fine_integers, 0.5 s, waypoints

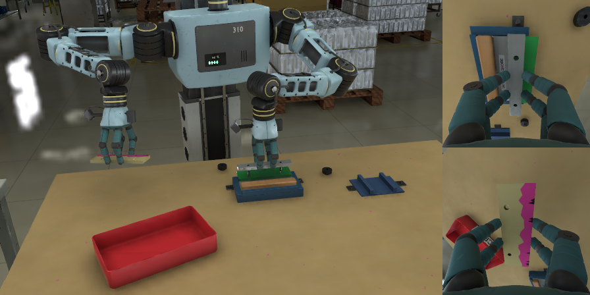R 333 -390 910, 23 -9 -97, -81 53 -24, 44, tips 18 -30 131, 19 30 131, -19 30 131, -19 -30 131. L 417 -8 854, -1 1 -100, -98 21 1, 17, tips 19 16 130, 19 -17 131, -19 -17 131, -19 16 131. Base. Camera 1438 -458 1412, -87 28 -42, 32 94 -5
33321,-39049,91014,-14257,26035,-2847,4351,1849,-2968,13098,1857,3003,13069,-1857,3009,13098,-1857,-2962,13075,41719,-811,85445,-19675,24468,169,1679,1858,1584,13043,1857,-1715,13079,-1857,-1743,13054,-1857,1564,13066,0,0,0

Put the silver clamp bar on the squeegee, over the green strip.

33314,-39006,91058,-14258,26032,-2852,2894,1849,-1641,12847,1857,627,12368,-1857,629,12425,-1857,-705,12427,41799,-801,85318,-19671,24480,20,217,1858,243,12502,1857,508,12107,-1857,392,12106,-1857,-521,12138,-1,1,0
